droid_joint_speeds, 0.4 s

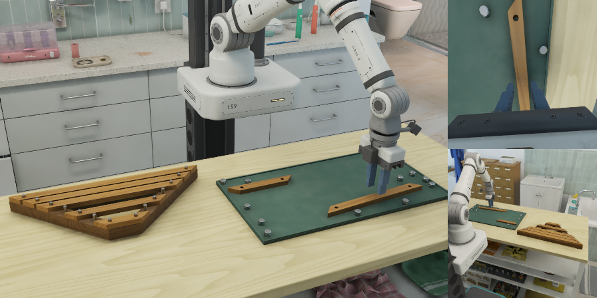R joints -14 53 84 0 43 -81, 662 148 53, 0 -1 -100, 100 9 0, 31. Torso joints 590. Base. Camera 1626 -635 746, -83 32 -45, 36 93 1

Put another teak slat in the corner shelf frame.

[0.00, 0.03, -0.01, 0.00, -0.02, 0.00, 0.72, 0.000, 0.000, 0.000, 0.000]
